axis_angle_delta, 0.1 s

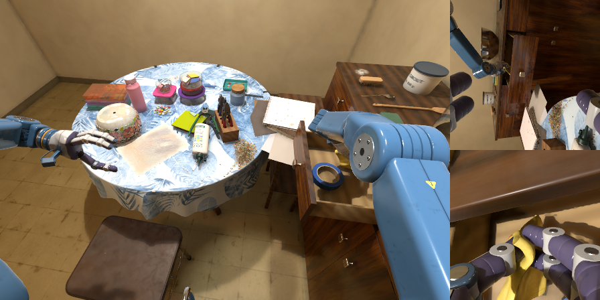R 728 -384 936, 19 -75 -63, -96 0 -29, 0, tips 0 -6 147, 12 6 147, -12 6 147. L 490 388 1057, 0 -96 -28, -8 27 -96, 91, tips 0 55 146, 12 -54 147, -12 -54 147. Head 9 47. Camera 158 12 1511, 66 10 -74, 15 -99 0

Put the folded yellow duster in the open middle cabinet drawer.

right position: -2.2 -0.8 -1.4; rotation: -0.13 0.98 -0.16 3.5; thumb: 0.0 1.9 -1.0; index: 0.0 -1.3 -0.6; middle: 0.0 -1.3 -0.6
left position: 0.0 0.0 0.0; rotation: 0.22 0.58 0.78 0.1; gripper: 9.2; thumb: 0.0 0.0 0.0; index: 0.0 0.0 0.0; middle: 0.0 0.0 0.0
head: -0.1 0.0
